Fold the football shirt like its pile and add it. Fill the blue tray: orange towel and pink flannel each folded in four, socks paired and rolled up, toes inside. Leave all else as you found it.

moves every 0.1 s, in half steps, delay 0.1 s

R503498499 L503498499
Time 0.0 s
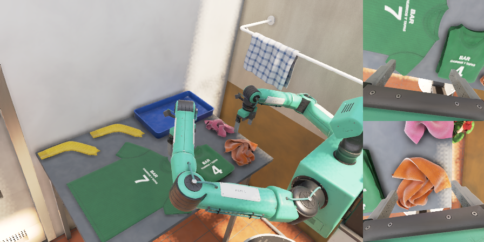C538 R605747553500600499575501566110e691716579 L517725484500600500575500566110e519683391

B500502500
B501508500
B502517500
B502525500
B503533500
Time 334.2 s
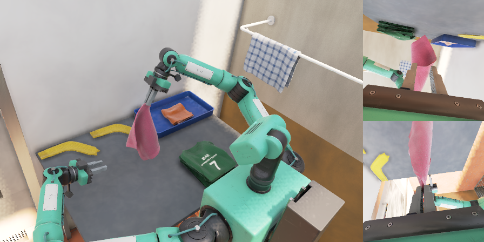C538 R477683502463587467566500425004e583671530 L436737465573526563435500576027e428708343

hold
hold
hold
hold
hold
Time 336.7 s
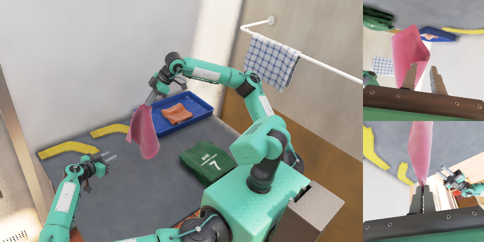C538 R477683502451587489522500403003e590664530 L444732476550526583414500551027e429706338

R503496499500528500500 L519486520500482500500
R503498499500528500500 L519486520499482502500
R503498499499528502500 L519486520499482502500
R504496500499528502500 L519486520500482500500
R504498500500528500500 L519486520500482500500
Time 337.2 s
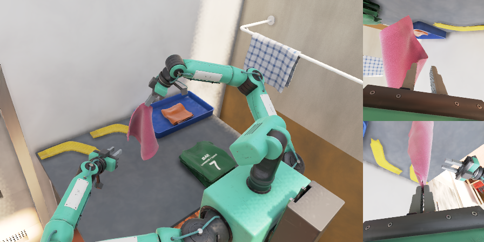C538 R477683502450586502496500400003e591659527 L448729481535526590407500536027e429701339

R503498499502528501500 L520486521500482500500
R503498499500528500500e496476484 L519486520500482500500
R503498502500528500500 L519486520500482500500
R504496500500526500500 L518486517500484500500
R505498499500522500500 L514490515499486502500
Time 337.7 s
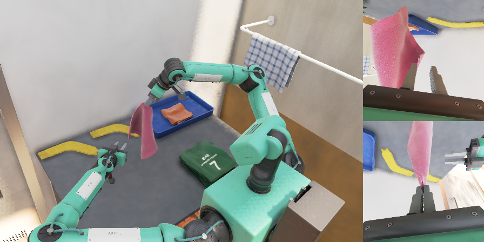C538 R477683502452587514471500404003e590653524 L453725487519526595402501519027e429688345

R504498500500518500500 L512492511499488502500
R502498501500514500500 L511492509500492500500
L507494504500496500500
L502498501
hold
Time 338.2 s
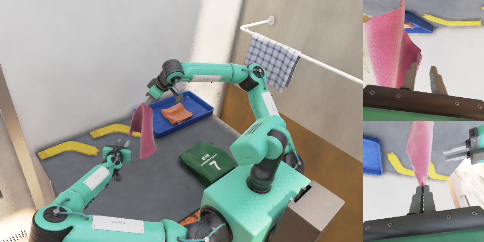C538 R477683502455587520460500409003e589650521 L455724489511526596401501512027e431678351

hold
hold
hold
hold
hold
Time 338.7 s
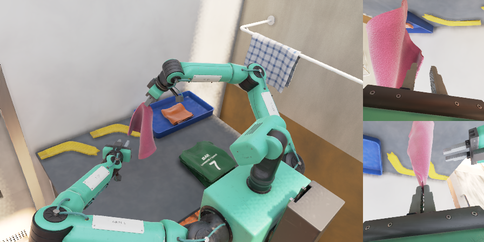C538 R477683502454587520460500408003e589650521 L455724490511526596401500512027e431678351

R504498500
hold
hold
hold
hold
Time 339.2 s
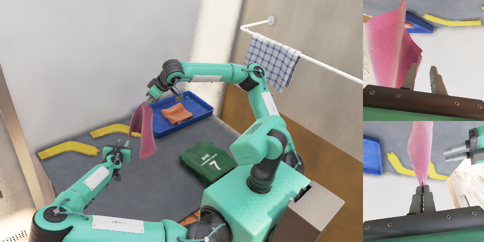C538 R477683502454587520460500408003e589650521 L455724490511526596401500512027e431678351

hold
hold
hold
hold
hold
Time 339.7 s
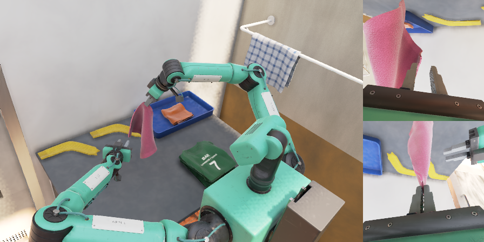C538 R477683502454587520460500408003e589650521 L455724490511526596401501512027e431678351

hold
hold
hold
hold
hold
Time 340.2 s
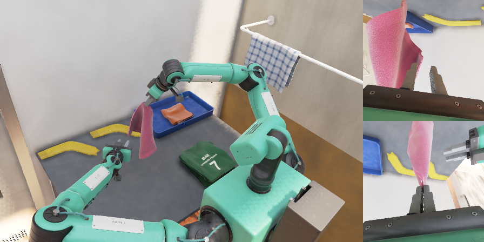C538 R477683502454587520460500408003e589650521 L455724490511526596401501512027e431678351

hold
hold
hold
hold
hold
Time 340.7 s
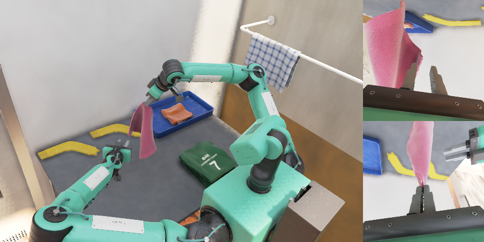C538 R477683502454587520460500408003e589650521 L455724490511526596401500512027e431678351

hold
hold
hold
hold
hold
L505498507
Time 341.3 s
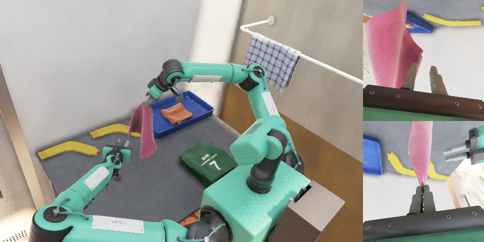C538 R477683502454587520460500408003e589650521 L455724490511526596401501512027e431678351

L506500517
L506502526
L507504532
L509504533
L509502533
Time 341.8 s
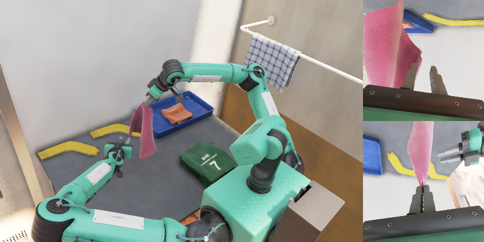C538 R477683502455587520460500408003e589650521 L455725496512526596401501512027e430678357

L507504532
L506504533
L508502534
L507502532
L507500525
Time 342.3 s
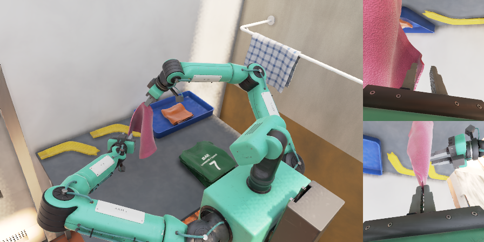C538 R477683502455587520460500408003e589650521 L457726505512526596401501512027e430678367

L504500516
hold
hold
hold
hold
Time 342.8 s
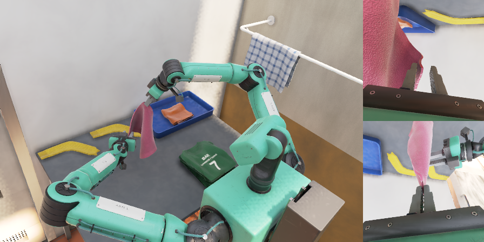C538 R477683502454587520460500408003e589650521 L457727508512526596401501512027e431678371

hold
L503498499500500500474
hold
hold
hold
hold
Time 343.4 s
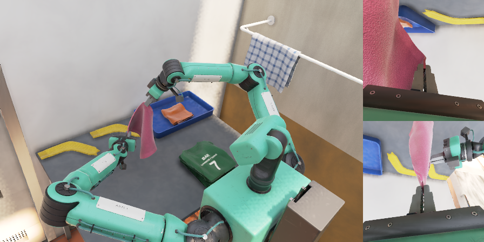C538 R477683502454587520460500408003e589650521 L457727508512526596401501512003e431678371

hold
hold
hold
hold
hold
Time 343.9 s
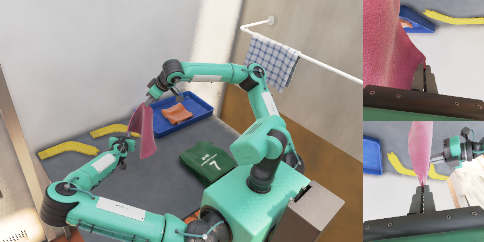C538 R477683502454587520460500408003e589650521 L457727508511526596401501512003e431678371

hold
hold
hold
hold
R504502500500494500500 L495496493495504504500
